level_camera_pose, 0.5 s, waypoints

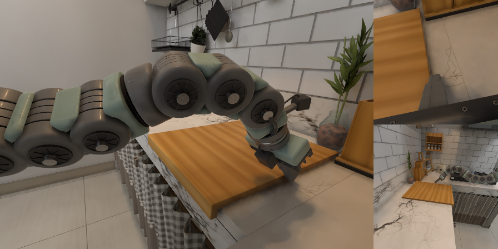R 258 240 376, 59 74 31, 48 -2 -88, 0. Base. Camera 1109, 1 32 95, 100 -4 0
R564560344559574531548498412000 B500500500

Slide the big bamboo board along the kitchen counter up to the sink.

R552560367558575533549500413000 B500500501
